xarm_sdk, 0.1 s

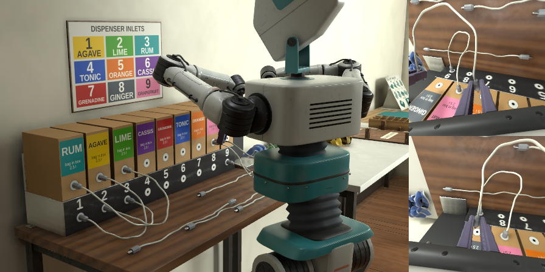R 575 -220 1045, 43 4 -90, -25 96 -8, 16. L 509 -41 1042, 52 -12 -85, -40 84 -37, 16. Base. Camera -1018 1056 1451, 81 -54 -21, -56 -83 -1
right.set_servo_cartesian([575.2, -220.2, 1045.3, -174.9, 25.0, -163.2])
right.set_gripper_position(103)
left.set_servo_cartesian([509.4, -41.0, 1042.2, -156.6, 22.9, -145.3])
left.set_gripper_position(103)
base.move(0.0, 0.0, 0.0)

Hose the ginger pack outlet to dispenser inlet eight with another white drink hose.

right.set_servo_cartesian([589.9, -212.9, 1033.2, -174.5, 25.4, -158.9])
right.set_gripper_position(0)
left.set_servo_cartesian([538.4, -70.7, 1007.6, -155.3, 22.9, -149.2])
left.set_gripper_position(0)
